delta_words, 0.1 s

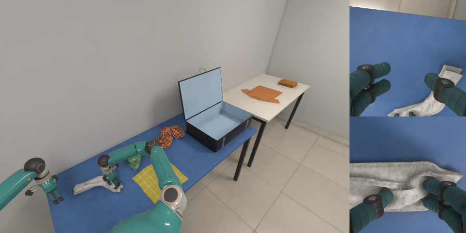R -423 991 668, 0 100 1, 92 0 -39, 35, tips 0 -27 145, 12 26 146, -12 26 147. L -611 808 481, 0 100 1, -70 -1 72, 40, tips 0 29 146, 12 -28 146, -12 -28 146. Base. Camera 1011, -1 56 83, 100 1 0

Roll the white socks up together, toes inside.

R down 2 tipaway 0 close 10t500504500i500496500m500496500 L right 0t500500500i500500500m500500500 B500500500
